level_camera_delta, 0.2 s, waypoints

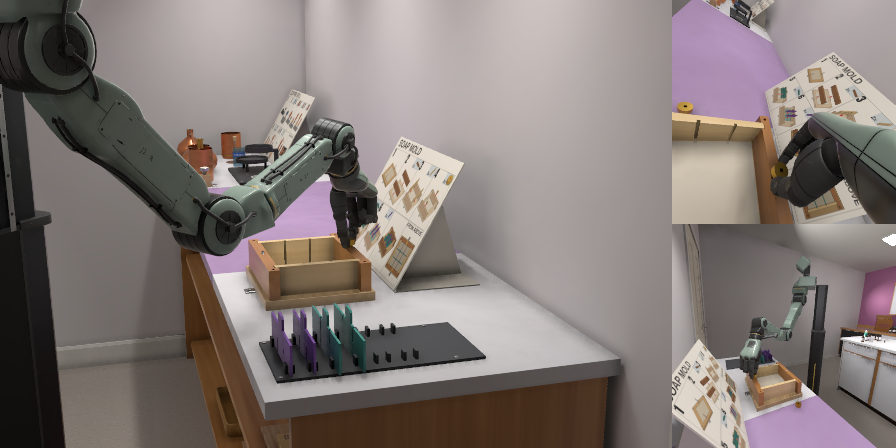R 23 457 1752, 0 100 0, 41 0 91, 11, tips 19 35 149, 21 76 151, 8 54 93, -14 48 82. Base. Camera 559, 0 24 97, 100 1 0

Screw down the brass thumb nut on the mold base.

R499499500500500500502t503497500i499503500m500500500r500500499 B500500500
